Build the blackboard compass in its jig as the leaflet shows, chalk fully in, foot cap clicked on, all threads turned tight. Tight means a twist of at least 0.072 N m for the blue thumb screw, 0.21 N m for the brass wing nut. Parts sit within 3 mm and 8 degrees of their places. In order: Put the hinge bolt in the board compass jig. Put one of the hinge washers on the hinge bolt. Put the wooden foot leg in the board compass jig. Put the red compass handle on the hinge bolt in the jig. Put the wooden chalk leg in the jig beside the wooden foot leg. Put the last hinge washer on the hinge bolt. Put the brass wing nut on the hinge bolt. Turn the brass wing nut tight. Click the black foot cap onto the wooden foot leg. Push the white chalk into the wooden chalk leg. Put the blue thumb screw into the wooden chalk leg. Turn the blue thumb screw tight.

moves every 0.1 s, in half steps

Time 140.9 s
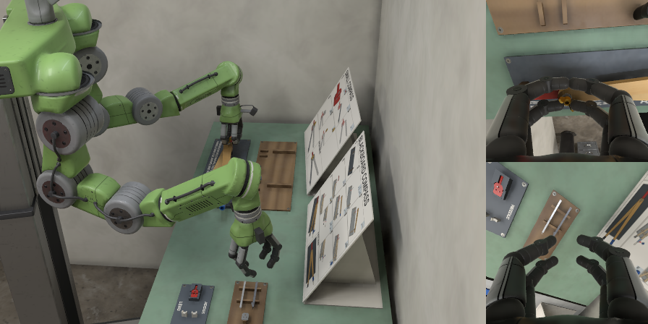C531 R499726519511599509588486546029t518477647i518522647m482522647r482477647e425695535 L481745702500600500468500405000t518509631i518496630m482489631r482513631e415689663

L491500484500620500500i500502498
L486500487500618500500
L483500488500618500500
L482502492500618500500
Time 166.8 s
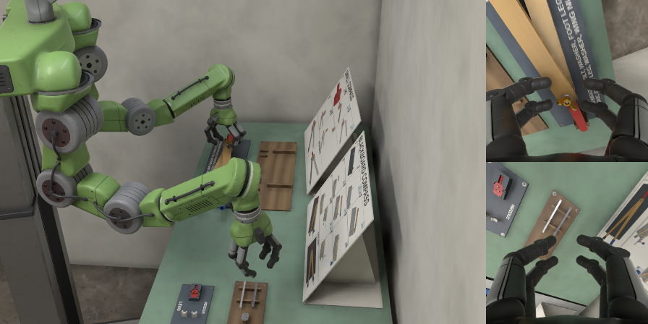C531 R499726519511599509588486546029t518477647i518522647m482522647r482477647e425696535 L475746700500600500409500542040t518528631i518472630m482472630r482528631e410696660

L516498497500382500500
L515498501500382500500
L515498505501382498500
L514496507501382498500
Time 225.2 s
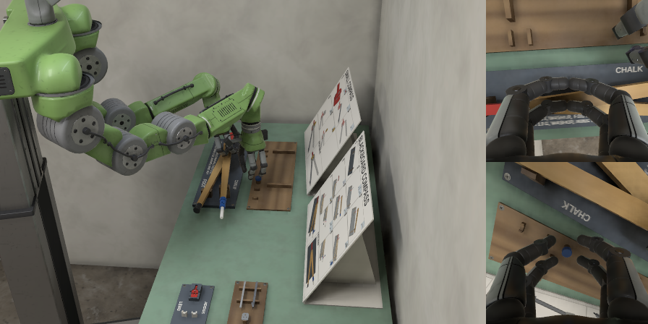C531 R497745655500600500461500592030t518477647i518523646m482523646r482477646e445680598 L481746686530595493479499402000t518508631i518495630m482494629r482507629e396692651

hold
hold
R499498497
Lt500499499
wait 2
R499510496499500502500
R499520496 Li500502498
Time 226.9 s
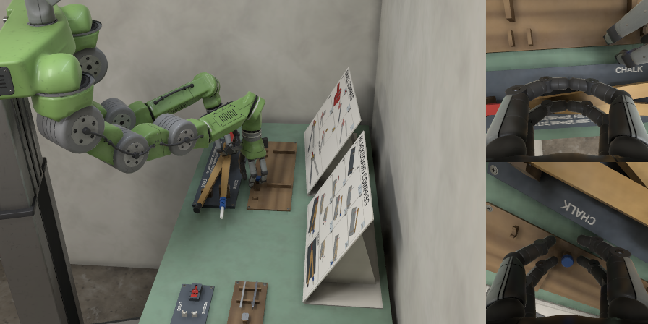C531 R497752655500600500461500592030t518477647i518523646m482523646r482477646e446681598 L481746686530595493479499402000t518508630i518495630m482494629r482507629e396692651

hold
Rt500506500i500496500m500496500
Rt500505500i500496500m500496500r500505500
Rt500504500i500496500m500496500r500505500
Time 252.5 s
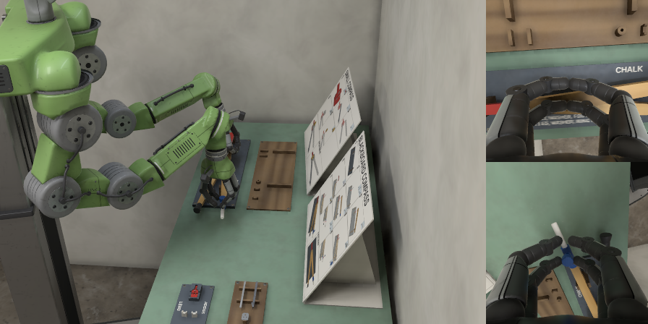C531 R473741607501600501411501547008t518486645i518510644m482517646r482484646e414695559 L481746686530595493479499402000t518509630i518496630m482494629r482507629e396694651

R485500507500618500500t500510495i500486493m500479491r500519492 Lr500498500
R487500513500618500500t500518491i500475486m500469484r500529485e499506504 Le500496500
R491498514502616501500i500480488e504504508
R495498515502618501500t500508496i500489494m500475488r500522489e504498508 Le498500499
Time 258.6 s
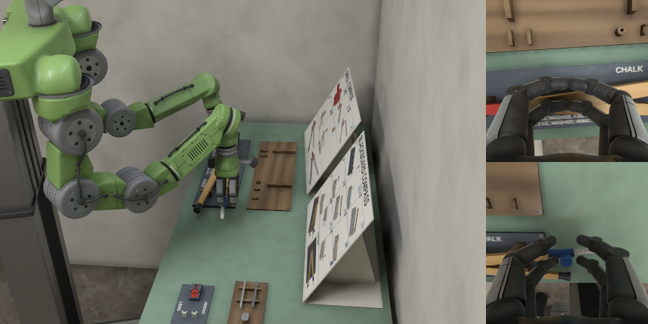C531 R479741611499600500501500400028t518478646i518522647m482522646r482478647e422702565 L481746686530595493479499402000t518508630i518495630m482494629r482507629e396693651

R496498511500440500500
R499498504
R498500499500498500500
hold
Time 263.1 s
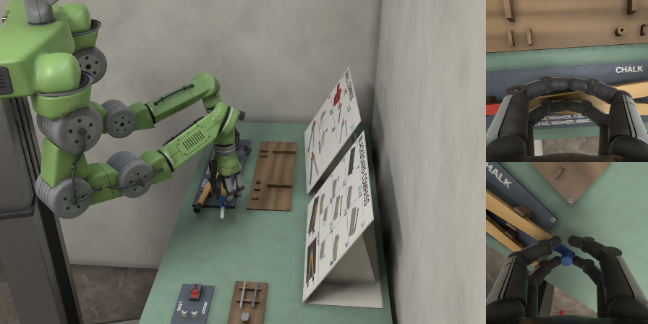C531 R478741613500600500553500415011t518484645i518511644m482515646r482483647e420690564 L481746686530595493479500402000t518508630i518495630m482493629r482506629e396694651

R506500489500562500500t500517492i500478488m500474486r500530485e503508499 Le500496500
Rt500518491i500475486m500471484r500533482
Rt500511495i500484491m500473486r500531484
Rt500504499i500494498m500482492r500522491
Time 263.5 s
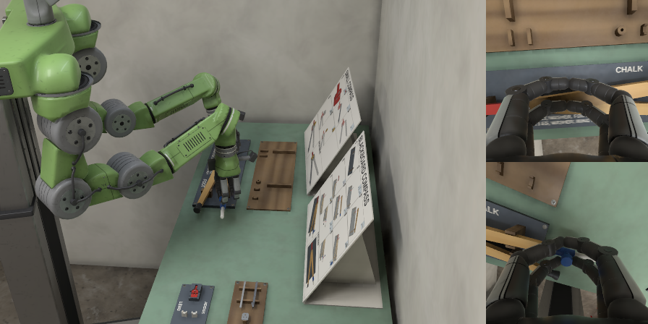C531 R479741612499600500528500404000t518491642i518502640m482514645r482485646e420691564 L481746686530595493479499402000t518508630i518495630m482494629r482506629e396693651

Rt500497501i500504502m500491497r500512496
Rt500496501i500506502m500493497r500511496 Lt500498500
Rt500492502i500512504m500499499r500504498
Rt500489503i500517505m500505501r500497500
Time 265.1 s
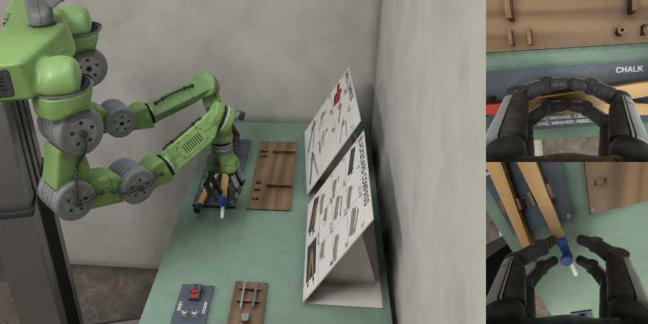C531 R476741615500600499594500466028t518478647i518522646m482522647r482477646e420696565 L481746686530595493479500402000t518508631i518495630m482494629r482507629e396693651

R481498500500382500500
R481500494500382500500
R482500490499382502500
R485500488497382501500e489502490
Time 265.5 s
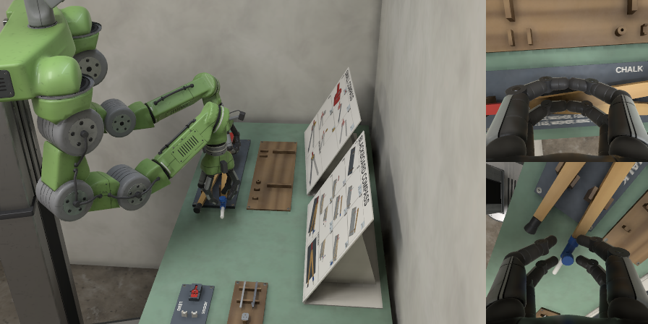C531 R472741614501600500582499557028t518478647i518522646m482522647r482477646e417700564 L481746686530595493479499402000t518508631i518495630m482494629r482507629e396693651

R488500485498384499500e487496487 Le500500500
R491498484500384500500e487498487
R494502481500382500500e491504489
R498498482500382500500e495502490 Lt500499499
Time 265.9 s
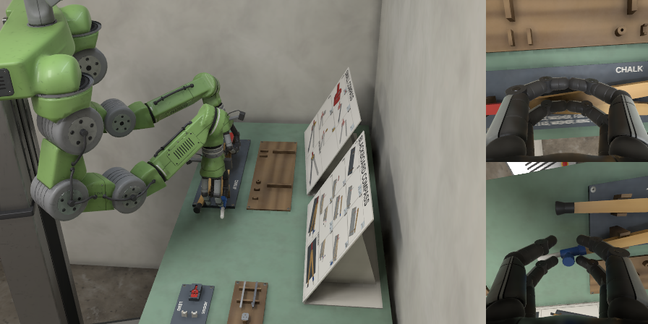C531 R470741611501600500513500599028t518478647i518522646m482522647r482477646e415700561 L481746686530595493479499402000t518508631i518495630m482494629r482507629e396693651

R502498482500382500500e497500490
R504500482497382501500e500500494
R508500484498382499500e503498497 Lm500501500
R512500485498382499500e505498498
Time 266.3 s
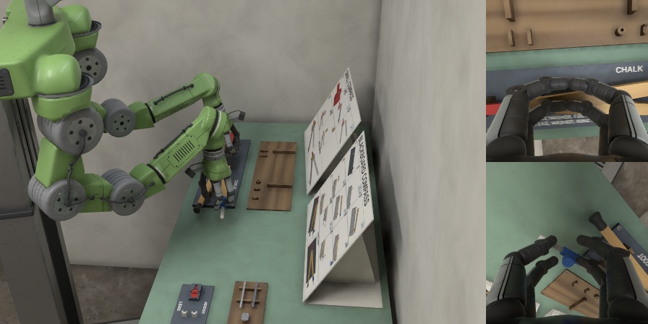C531 R471741608501600501435500576028t518478647i518522646m482522647r482477646e414700560 L481746686530595493479499402000t518508630i518495630m482494629r482507629e396693651

R515500488500382500500e508498501
R515500493500382500500e511500504 Lr500499500
R516498495500382500500e511500504
R517498500500382500500e513498506
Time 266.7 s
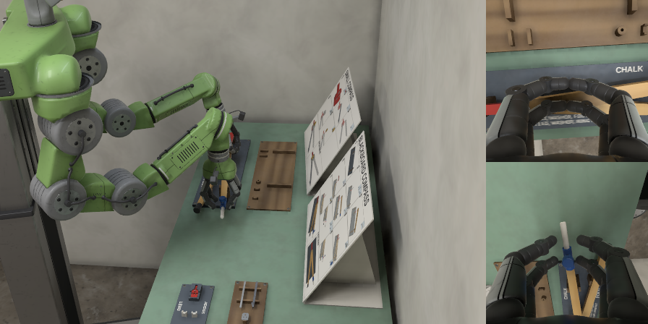C531 R475741606500600501400500503028t518478647i518522646m482522647r482477646e416700560 L481746686530595493479500402000t518508630i518495630m482494629r482507629e396693651

R516498503501382498500
R514500507501382498500e515502512
R513498511501382498500e515498512
R510498514498382499500
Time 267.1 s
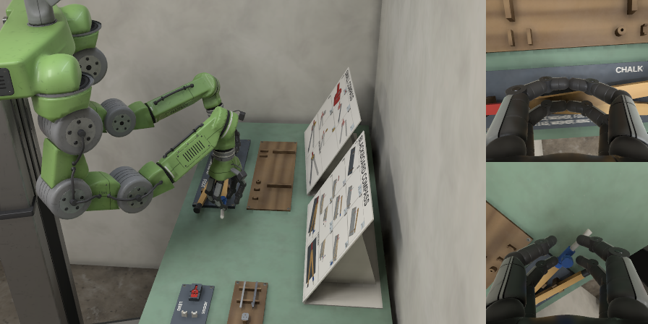C531 R478741607500600501424500435028t518478647i518522646m482522647r482477646e419700562 L481746686530595493479499402000t518508630i518495630m482494629r482506629e396693651

R506500515498382499500
R503498516500384500500
R499498516502388501500
R497498516502408501500
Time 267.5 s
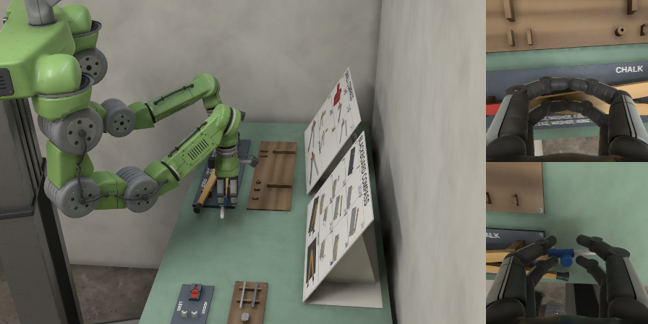C531 R479741611499600500506500400028t518478647i518522646m482522647r482477646e422702566 L481746686530595493479500402000t518508630i518495630m482494629r482507629e396693651

R497500509501450498500
hold
hold
hold
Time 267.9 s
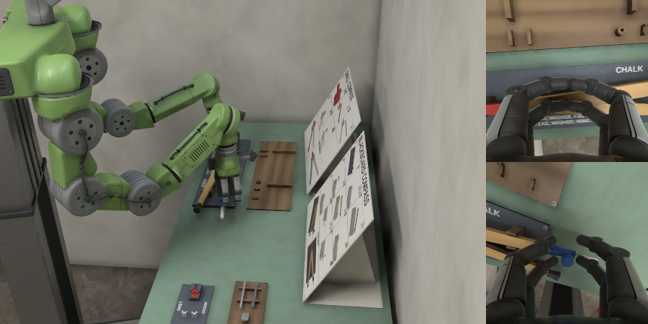C531 R479741612500600500528500404028t518478647i518522646m482522647r482477646e423706567 L481746686530595493479500402000t518508630i518495630m482494629r482507629e396693651

hold
Rt500502500i500499500m500498500r500501500
Rt500505500i500495500m500494500r500505500
Rt500505500
Rt500505500i500495500m500494500r500505500
Rt500504500i500495500m500496500r500505500
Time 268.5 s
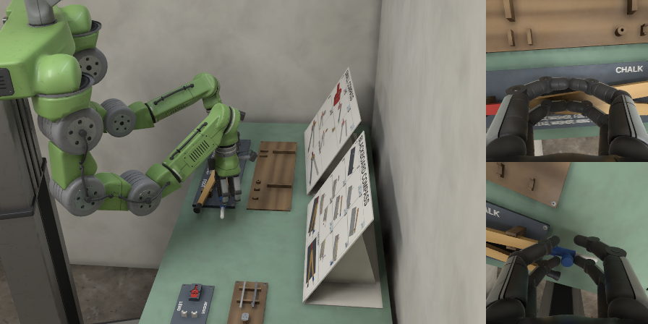C531 R479741612500600500527500404018t518483647i518518647m482517647r482482647e423706567 L481746686530595493479499402000t518508630i518495630m482494629r482507629e396693651

Rt500501500i500499500m500497499r500501500
Rt500506497i500491496m500489495r500510496
Rt500512494i500483492m500480491r500518492
Rt500513494i500481491m500478490r500521491
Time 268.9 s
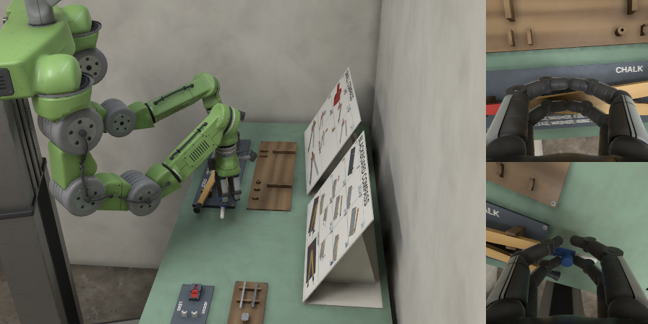C531 R479741612500600500527500404003t518490644i518509643m482515646r482484646e423706567 L481746686530595493479500402000t518508630i518495630m482494629r482507629e396693651

Rt500510495i500486493m500477489r500521490
Rt500502499i500497499m500484493r500514494
Rt500495502i500507503m500494498r500504499
R499498497500502500500t500493503i500509504m500496499r500502500
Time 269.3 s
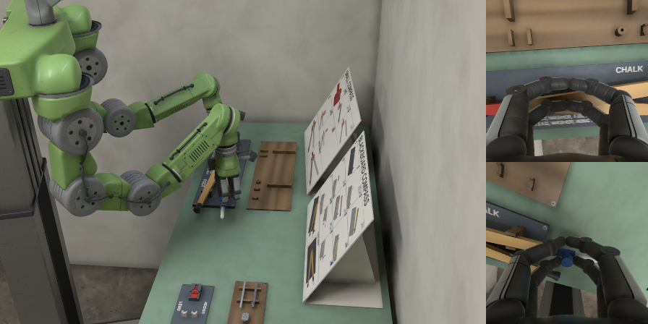C531 R479741612500600500527500404000t518491644i518507643m482515646r482484646e423706567 L481746686530595493479500402000t518508630i518495630m482494629r482507629e396693651

R501498490500536500500r500503499
R501498484500580500500t500502499i500498499m500490496r500509496
R498500480500608500500t500509496i500487494m500482492r500518492
R496500480500616500500t500514494i500481491m500476488r500524489
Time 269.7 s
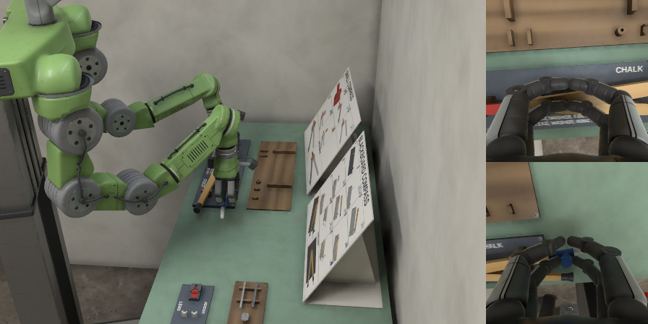C531 R479741610500600500471500404000t518492643i518506642m482514646r482484646e422704565 L481746686530595493479499402000t518508630i518495630m482494629r482507629e396693651

R492498480500618500500e481470481
R489498483500618500500t500503499i500495498m500484493r500517493 Le502504501
R487498487500618500500t500495502i500506503m500494498r500506498
R485500488500618500500t500493502i500509503m500497499r500503499
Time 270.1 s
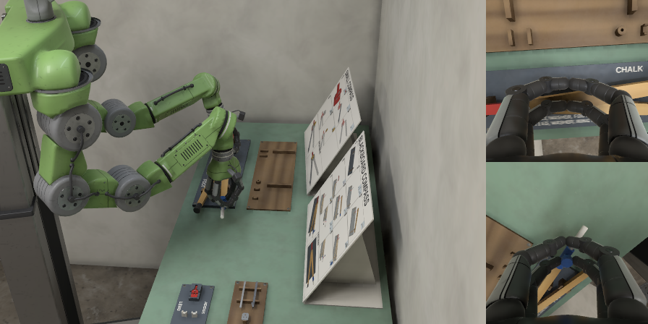C531 R477741607500600500415500448000t518492644i518505642m482514646r482484646e418699561 L481746686530595493479499402000t518508630i518495630m482494629r482507629e396693651

R484498492500618500500
R482498496500616500500t500500499i500501500m500490497r500508498
R480498502500618500500t500508496i500489495m500482492r500516493e487492494
R481498506500618500500t500516493i500478489m500471486r500525488
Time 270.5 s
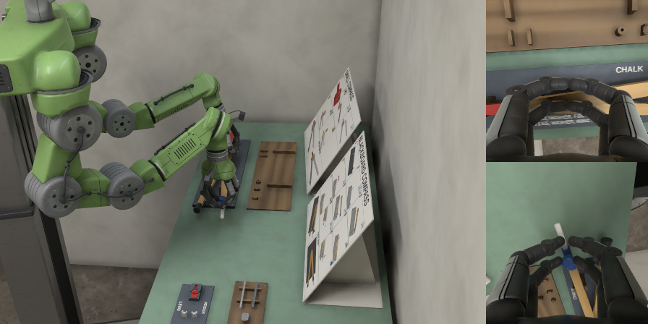C531 R473741606501600500408500539000t518492643i518507642m482516646r482485645e414695559 L481746686530595493479500402000t518508630i518495630m482494629r482507629e396693651

R484498509500618500500t500516492i500477487m500467482r500529484e496504501
R487498513500618500500t500510495i500485492m500470485r500526487e497504503
R491498514500618500500t500503499i500495498m500479491r500517493e500502506
R495498515500618500500t500496502i500504502m500489496r500507498e504498508
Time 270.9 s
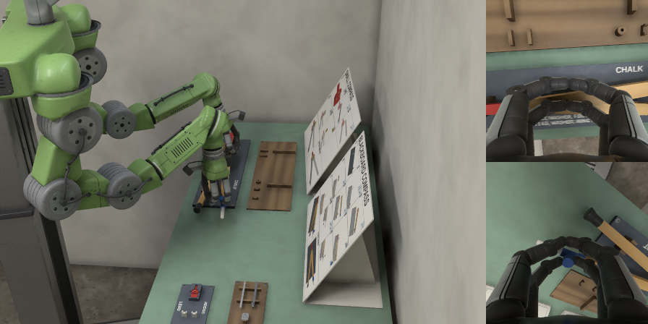C531 R470741609501600500467500594000t518493643i518505642m482516646r482486645e413695560 L481746686530595493479500402000t518508630i518495630m482494629r482507629e396694651

R499498516501618498500t500492503i500510504m500495499r500501500e505494510
R503498516501620498500e509496511
R507498515500618500500t500499500i500501500m500488496r500508497e511492512 Le498502499
R508500513502618501500t500509496i500488494m500478490r500517492e513494513
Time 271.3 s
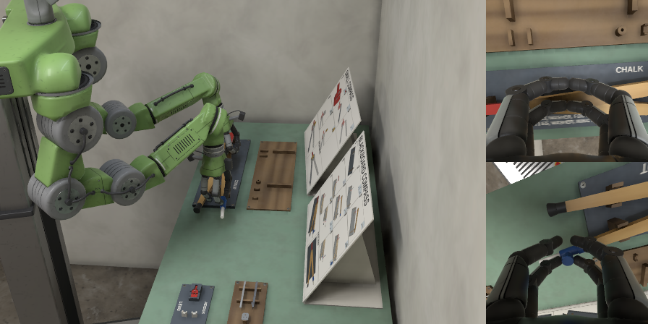C531 R471741613500600499548501588008t518487645i518511644m482516647r482485646e415694562 L481746686530595493479500402000t518508630i518495630m482494629r482507629e396694651

R509500511500618500500t500517492i500477488m500469484r500526486
R511500510501618498500i500480489r500527486e511492510
R514498509501618498500t500508496i500488494m500474487r500524488e513494511
R514498507503618499500t500501499i500498499m500484493r500515494e514498509
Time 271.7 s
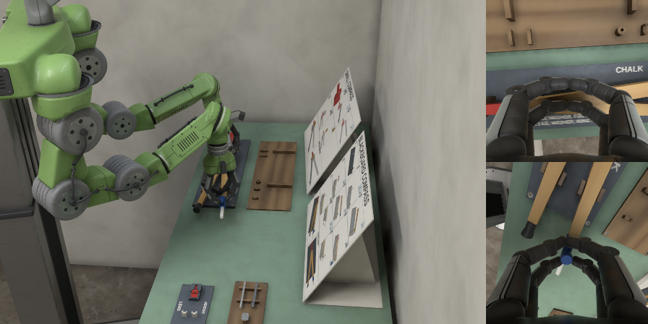C531 R474741614500600498597500523000t518493642i518504641m482512645r482486645e417692564 L481746686530595493479500402000t518508630i518495630m482493629r482507629e396695651

R516498503503618499500t500494502i500508503m500494498r500505499e513492506
R516496503503618499500t500492503i500511504m500499500r500501500e513496506
R516498501503620499500
R515498499501618498500t500502499i500498499m500492496r500510496e510500501 Le500492500
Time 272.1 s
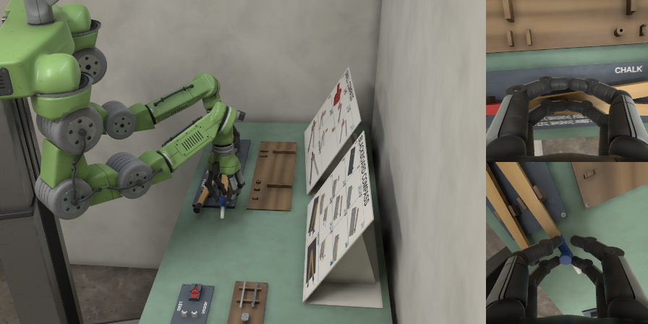C531 R477741614500600499582500443012t518486645i518514645m482513646r482482647e420691565 L481746685530595493479500402000t518508630i518495630m482494629r482507629e396695651

R513498492500618500500t500512495i500484493m500480491r500523490
R511498487500616500500t500521490i500472485m500469482r500534482e502496494
R506498489501582498500t500517491i500476486m500468481r500534481 Lm500501500
R502498494501536498500t500509495i500487493m500474486r500528486 Lr500498500
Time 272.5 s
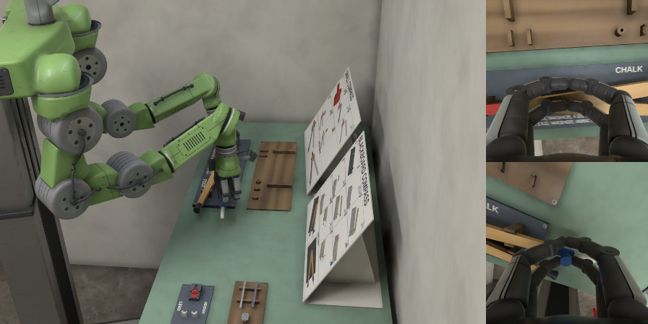C531 R479741612499600500529500404000t518494642i518504641m482512645r482484646e420690564 L481746686530595493479500402000t518508630i518495630m482494629r482507629e396694651

Rt500502499i500496499m500483493r500519493
Rt500495502i500506503m500493498r500509497
Rt500491503i500511504m500498499r500504499
Rm500498499r500504498
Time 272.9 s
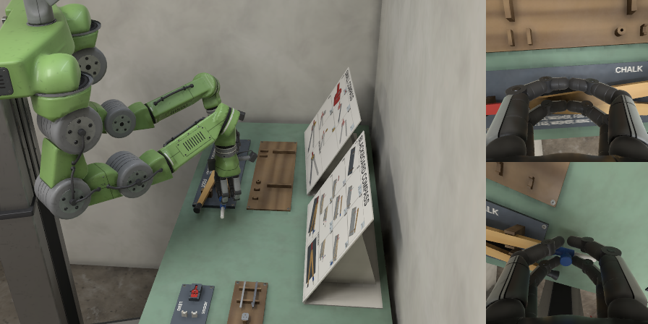C531 R479741612499600500528500404007t518487645i518510644m482514646r482482646e420690564 L481746686530595493479499402000t518508630i518495630m482494629r482507629e396694651

Rt500493502i500510503m500501500r500501499
Rt500493501i500509502m500505500r500498500
Rt500492501i500509501m500507500r500496500
Ri500506501m500507501
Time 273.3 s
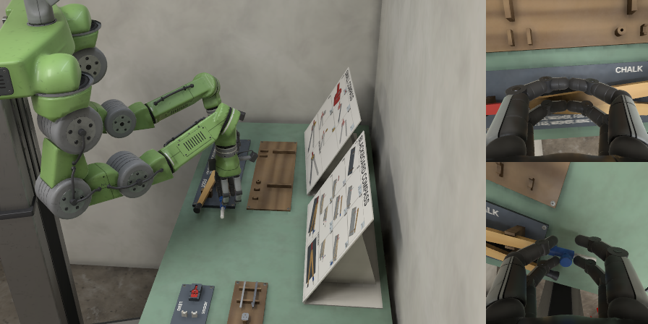C531 R479741612499600500528500404024t518480646i518520646m482517646r482480646e420690564 L481746686530595493479499402000t518508630i518495630m482494629r482507629e396693651

Rt500497501
hold
Rt500501500m500501500
R497498501500488500500i500499500
R496498507500450500500
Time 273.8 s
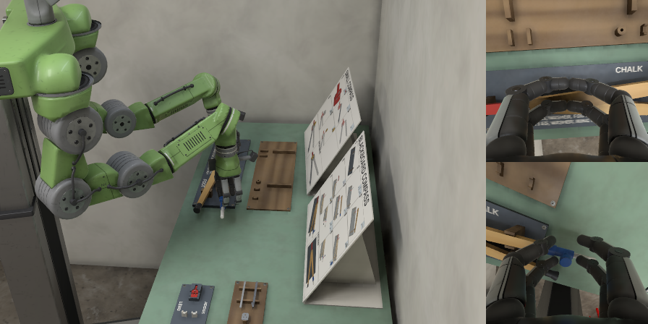C531 R479741612499600500531500405029t518477647i518523647m482522647r482478646e420690564 L481746686530595493479499402000t518508630i518495630m482494629r482507629e396693651

R492500512500412500500
R489500513500394500500
R486500510500392500500e498524506 Le500500500
R485498507500392500500
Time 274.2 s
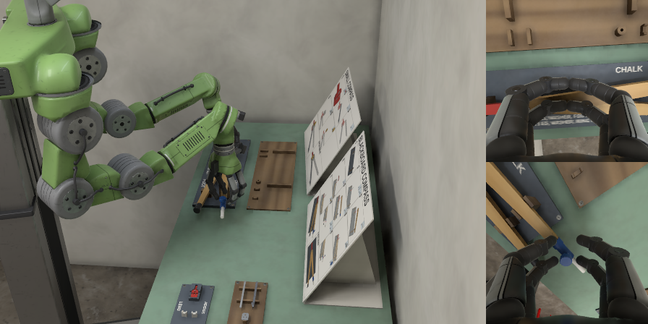C531 R477741614500600499584500445028t518478646i518522647m482522647r482478646e420693565 L481746686530595493479499402000t518508630i518495630m482494629r482507629e396693651

R484498505500392500500
R482498502500392500500
R482502498499394502500
R483500494499394502500
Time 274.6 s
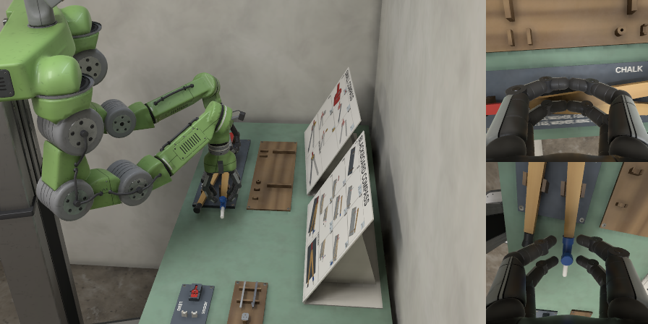C531 R474741615500600499598500519028t518478646i518522647m482522647r482478646e418697565 L481746686530595493479499402000t518508630i518495630m482494629r482507629e396693651

R486500493500406500500
R491500495500442500500
hold
R500498500
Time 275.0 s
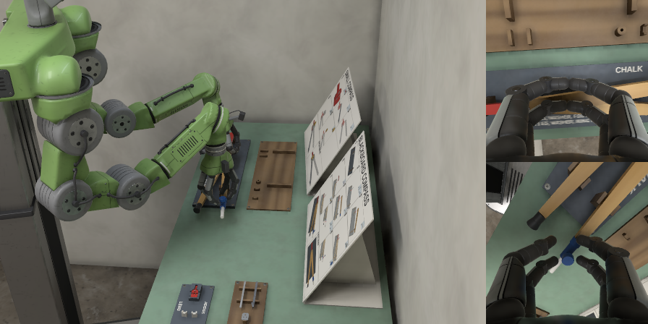C531 R472741614501600499580500559028t518478646i518522647m482522647r482478646e417699564 L481746686530595493479499402000t518508630i518495630m482494629r482507629e396693651

hold
hold
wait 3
R497500501
hold
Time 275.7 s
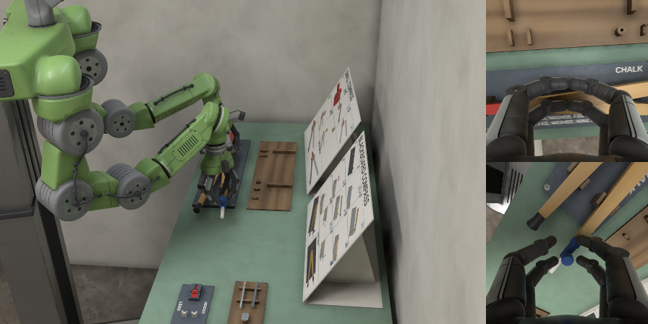C531 R472741614500600499581500559028t518478646i518522647m482522647r482478646e417699564 L481746686530595493479499402000t518508630i518495630m482494629r482507629e396693651

hold
hold
hold
hold
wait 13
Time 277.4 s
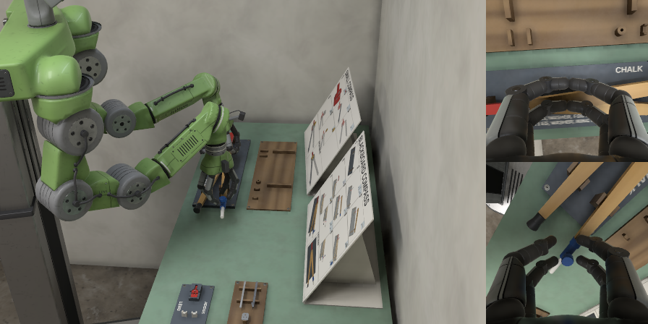C531 R472741614500600499581500559028t518478646i518522647m482522647r482478646e417699564 L481746686530595493479499402000t518508630i518495630m482494629r482507629e396693651

hold
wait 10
Rt500505500i500495500m500495500r500504500
hold
Ri500495500m500495500r500504500
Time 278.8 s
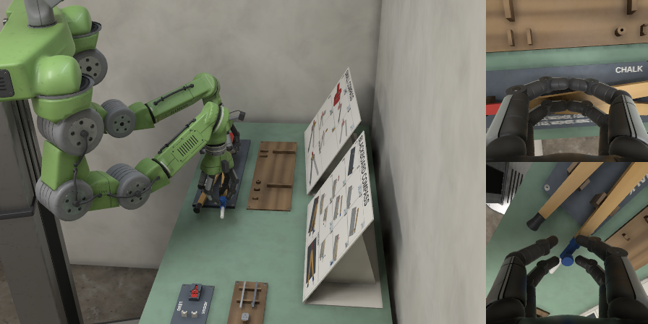C531 R472741614500600499581500559022t518481646i518519647m482519647r482480646e417699564 L481746686530595493479499402000t518508630i518495630m482494629r482507629e396693651

Rt500505500i500495500m500495500r500504500
Ri500496500m500496500r500504500
Rm500499500r500504500
Rt500503499i500493498m500492497r500506498
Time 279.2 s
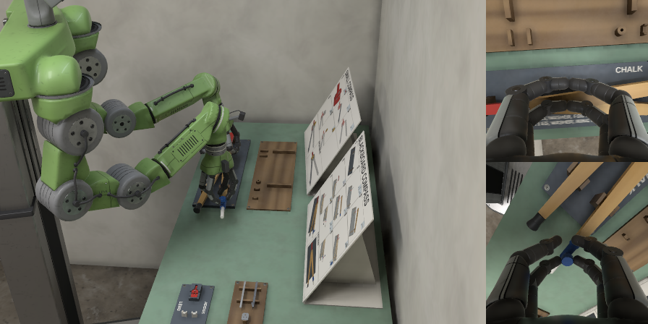C531 R472741614500600499581500559012t518486646i518514647m482517647r482483647e417699564 L481746686530595493479499402000t518508630i518495630m482494629r482507629e396693651

Rt500508496i500486494m500484493r500514494
Rt500511495i500483492m500479491r500518492
R500498500t500507496i500489494m500482492r500516493
Rt500501500i500498499m500487495r500511496
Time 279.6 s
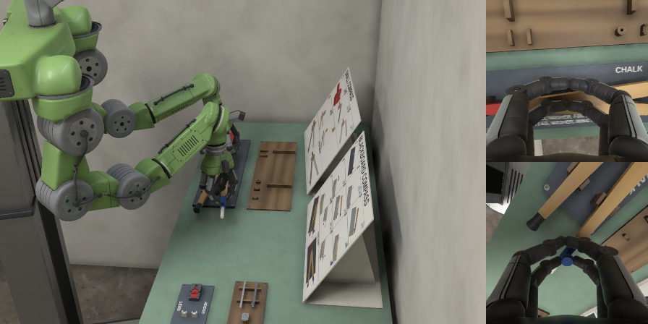C531 R472741614500600499581500559000t518492643i518504642m482515646r482485646e417699564 L481746686530595493479499402000t518508630i518495630m482494629r482507629e396693651

Rt500495502i500507503m500496499r500502499
R502498501500522500500t500495502
R507498504500564500500r500503499
R513498505498594499500t500502499i500498499m500490496r500509497
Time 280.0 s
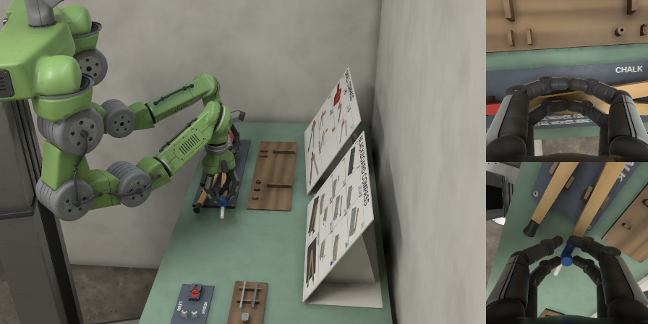C531 R473741615500600499594500534007t518487645i518510645m482515647r482483646e418697565 L481746686530595493479499402000t518508630i518495630m482494629r482507629e396693651

R516498503498606499500t500508497i500490495m500484493r500516494
R515498501500608500500t500511495i500485492m500479490r500521491e511480506
R515498499500608500500i500488494e509482503
R515498494500608500500t500503499i500495498m500485494r500516494
